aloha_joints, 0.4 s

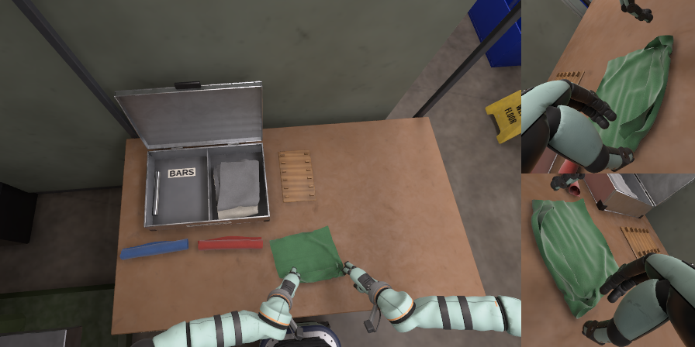R joints 102 64 -104 131 60 -59 99, 436 -107 930, 0 0 -100, 89 46 0, 34, tips 13 16 104, 18 63 105, 3 63 105. L joints 83 61 -81 129 68 -68 84, 436 82 931, 0 0 -100, -83 55 0, 34, tips 12 -16 104, 18 -63 105, 4 -63 105. Torso joints 238. Base. Camera 447 172 1891, 34 -3 -94, -9 -100 0
[1.453, 1.071, -1.415, 2.244, 1.182, -1.192, 1.459, 0.43, 0.012, -0.016, 0.104, 0.018, -0.063, 0.105, 0.004, -0.063, 0.105, 1.772, 1.120, -1.810, 2.286, 1.045, -1.028, 1.722, 0.42, 0.013, 0.016, 0.104, 0.018, 0.063, 0.105, 0.003, 0.063, 0.105, 0.238, 0.000, 0.000, 0.000]

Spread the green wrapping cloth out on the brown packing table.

[1.471, 1.076, -1.411, 2.277, 1.198, -1.263, 1.567, 0.43, 0.013, -0.016, 0.104, 0.017, -0.063, 0.105, 0.004, -0.063, 0.105, 1.793, 1.132, -1.804, 2.312, 1.075, -1.068, 1.765, 0.42, 0.013, 0.016, 0.104, 0.018, 0.063, 0.105, 0.003, 0.063, 0.105, 0.237, 0.000, 0.000, 0.000]
